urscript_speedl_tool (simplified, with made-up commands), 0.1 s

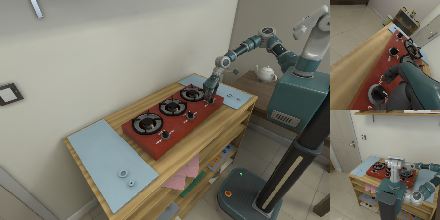R 272 594 892, 0 100 0, -70 0 -71, 50, tips 14 14 124, 24 79 126, 6 79 126, -10 41 63, -21 39 58. Base. Camera 1558, -2 61 79, 100 4 0

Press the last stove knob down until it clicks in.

speedl(in_tool([-0.002, -0.003, -0.007, 0.00, 0.00, 0.00]), a=5)
rq_move(122)
set_thumb([0.000, 0.000, 0.000])
set_index([0.000, 0.000, 0.000])
set_middle([0.000, 0.000, 0.000])
set_ring([0.000, 0.001, 0.013])
set_little([0.000, 0.000, 0.000])
set_base([0.000, 0.000, 0.00])
